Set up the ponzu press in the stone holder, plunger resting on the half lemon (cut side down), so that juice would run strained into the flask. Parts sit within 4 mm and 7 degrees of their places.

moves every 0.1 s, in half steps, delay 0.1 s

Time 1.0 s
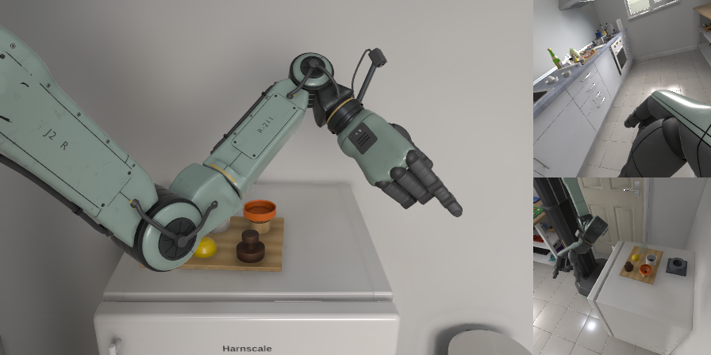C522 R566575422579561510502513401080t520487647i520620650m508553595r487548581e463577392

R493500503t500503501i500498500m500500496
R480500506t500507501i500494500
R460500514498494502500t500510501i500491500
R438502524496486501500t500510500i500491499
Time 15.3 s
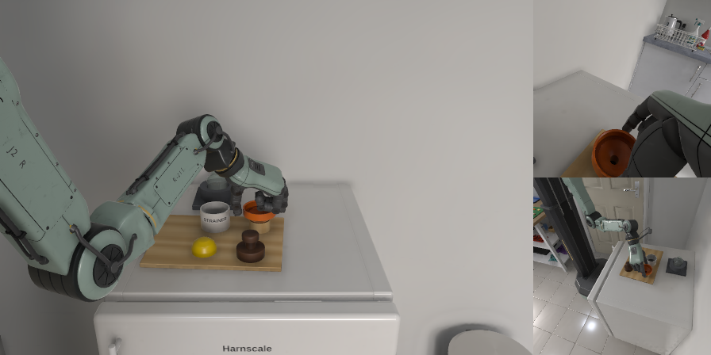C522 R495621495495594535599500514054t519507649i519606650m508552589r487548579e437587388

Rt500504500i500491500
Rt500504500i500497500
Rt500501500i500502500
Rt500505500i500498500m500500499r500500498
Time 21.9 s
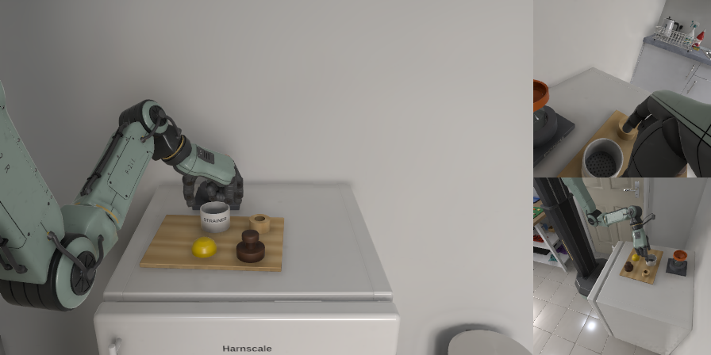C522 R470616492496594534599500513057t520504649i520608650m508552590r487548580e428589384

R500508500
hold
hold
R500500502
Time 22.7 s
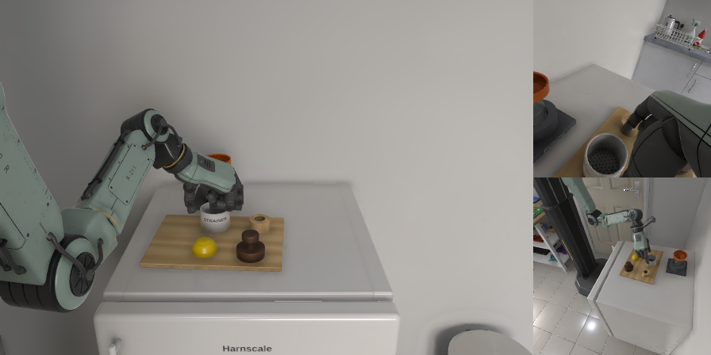C522 R470620495496594534599500513056t520504649i520607650m508552590r487548580e428589386

R499516516t500502500i500498500m500500501r500501500
R498506508t500504500i500497500m500500501
Rt500506500i500495500m500500501r500499501
R500500500t500509500i500491500
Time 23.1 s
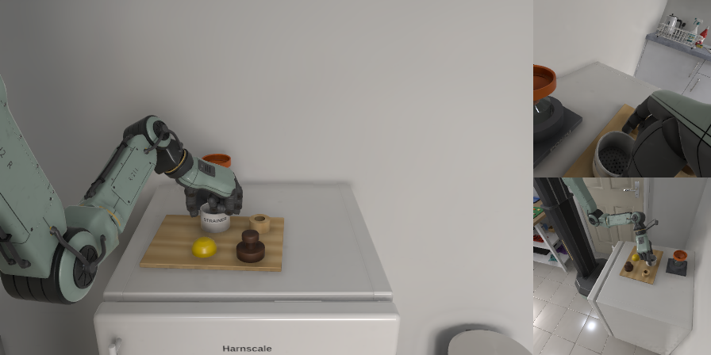C522 R470623498496594534599500513051t520508649i520604650m508552590r487549579e428588387

Rt500502500i500498500
Rt500505500i500495500m500500497r500500498
Rt500509499i501491499m500499496r500500496
Rm500500496
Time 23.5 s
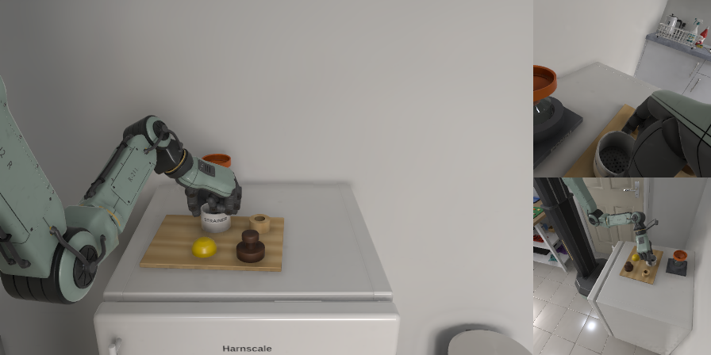C522 R470623498496594534599500513041t520514649i520597650m508552587r487548578e428588387

R500498500t500511499i501489499m500500496r500500496
R500488500t501512499m500500496r500500497
R500472502m500500496r500500497
R498448508m500500496r500501497
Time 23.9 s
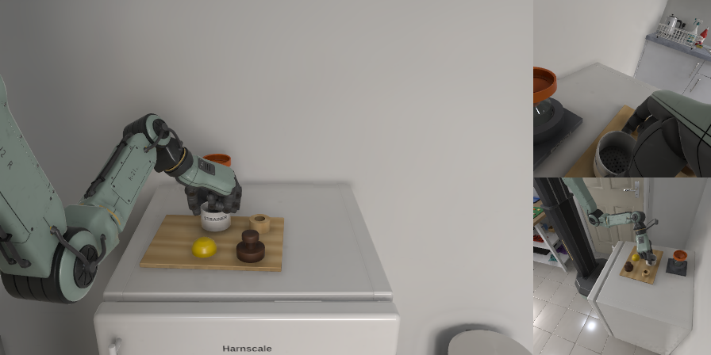C522 R470620498496594534599500513041t520515649i520597650m508552582r487548573e429588388

R498428518
R499414535m500500496r500501497
R498412549
R497418563m500501497r500501497
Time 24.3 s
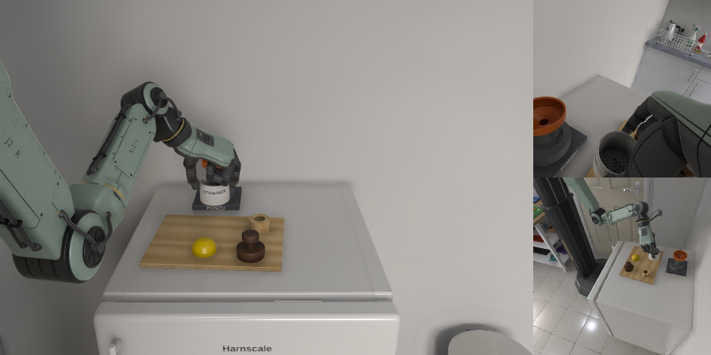C522 R469605503496594534599500513041t520515649i520597650m508552578r487549570e429585394

R497426573500498500500
R496436581
R494446587500498500500m500501500r500502499
R495466591
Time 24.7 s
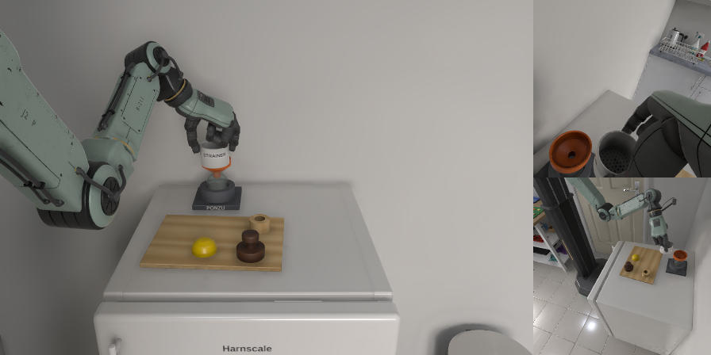C522 R468589522495594533599500514041t520515649i520597650m508554576r487551568e431570416

R496486589502498500500
R496514569
R497534544
R500536520
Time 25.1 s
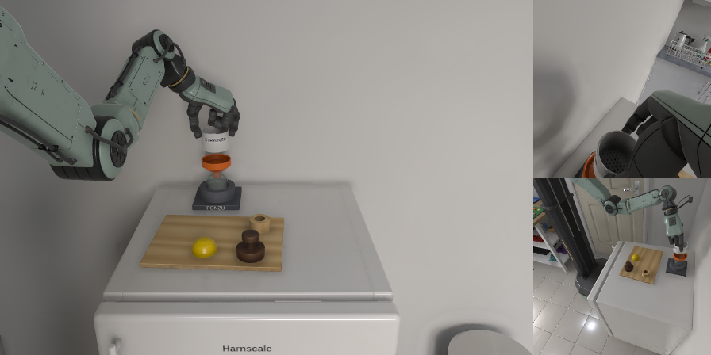C522 R467589537495594533599500515041t520515649i520597650m508554576r487552567e431561426

R501526506
R500516500
hold
hold
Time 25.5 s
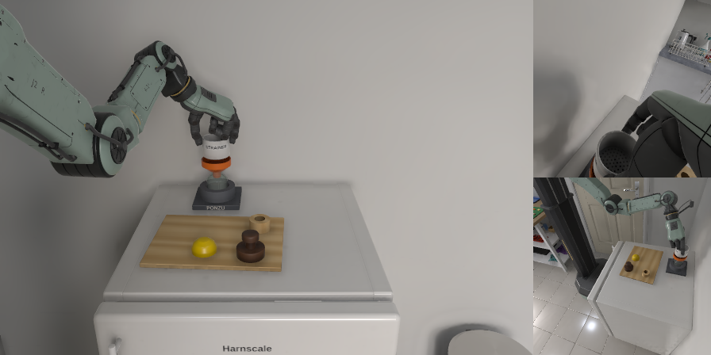C522 R467594539495594534599500515041t520515649i520597650m508554576r487552567e431560427

hold
R498502498
R498506498
R498508498
R500510500
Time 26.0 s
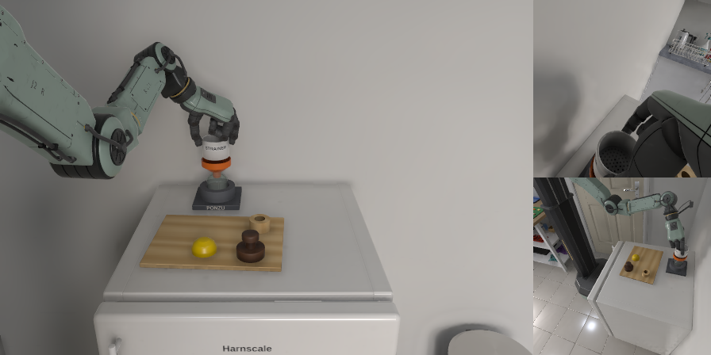C522 R467595539495594534599500515041t520515649i520597650m508554576r487552567e431560427

R500512500
R500512500
R500512500
R500510500
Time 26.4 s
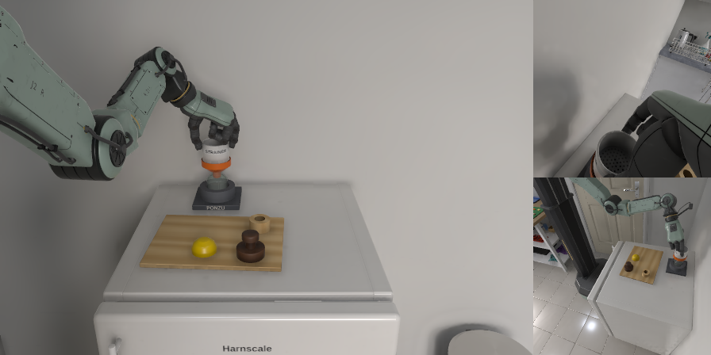C522 R467598539495594534599500515041t520515649i520597650m508554576r487552567e431561426

R500510498
R500510498
R500510500
R500506500
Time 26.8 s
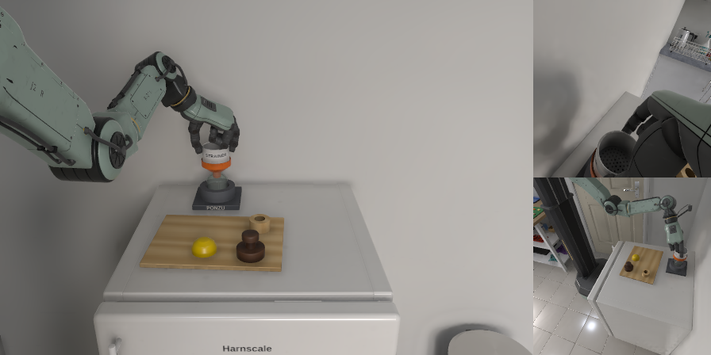C522 R467600538495594534599500515041t520515649i520597650m508554576r487552567e431561426

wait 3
R500504500t500505500i501495500
R500502500t500501500i500500501
Rt500499500i500501500
hold
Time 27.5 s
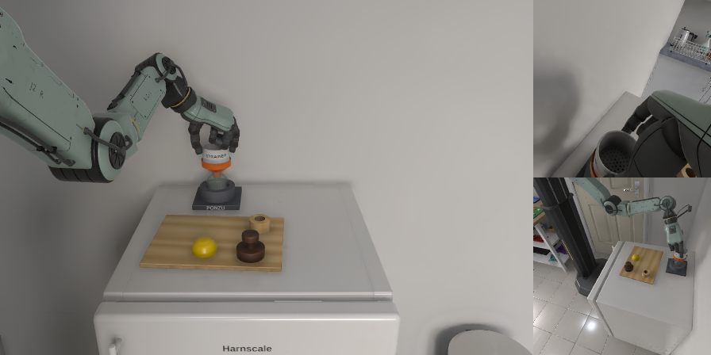C522 R467600538495594534599500515043t520514649i520598650m508554576r487552567e431561426

Rt500499500i500500499
Rt500499500i500501500
Rt500495500i500505500m500500501r500500501
Rt500492500i500508500m500499506r500498505
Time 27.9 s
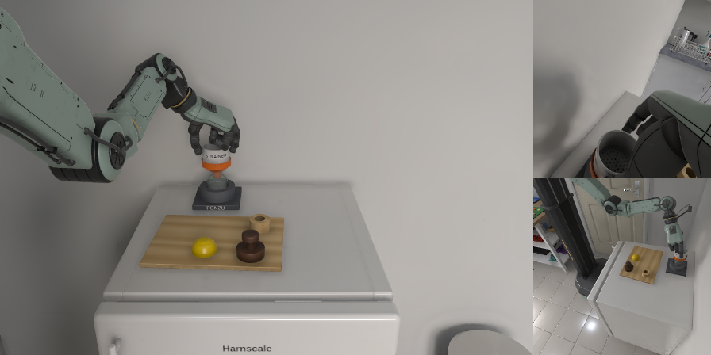C522 R467600538495594534599500515047t520512649i520601650m508554576r487552567e431561426

Rt500492500i500508500m500498509r500499506
R500492498t500495500m500498509r500499506
R500480492t499498500m500500507r500499506
R500476471r500498505
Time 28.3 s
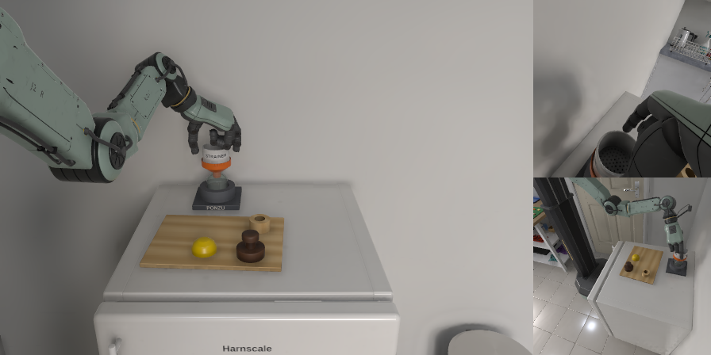C522 R467598538495594534599500515057t520504649i520608650m508552587r487550575e431562425

R501478445t500501500i500499500m500501503r500498505
R503490419498500500500t500505500i500495500m500500501
R502504402t500508500i500492500r500500501
R500518394t500510500i500490500
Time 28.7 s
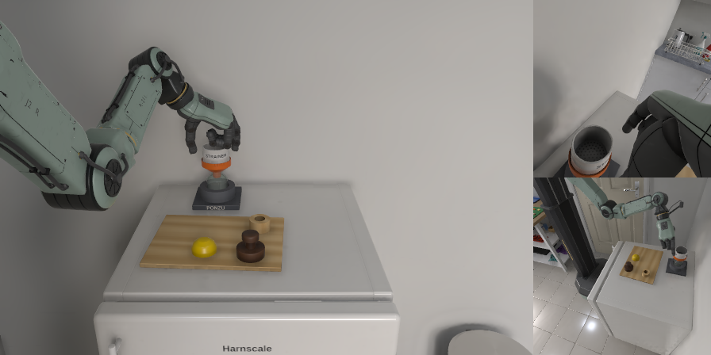C522 R468596522495594534599500515050t520508649i520603650m508553589r487548580e430573413

R500526392496498501500t500504500i500494500
R500530392t500504500i500496500
R500534394t500501500
R499538396496498499500t500505500i500495500m500500498r500500499
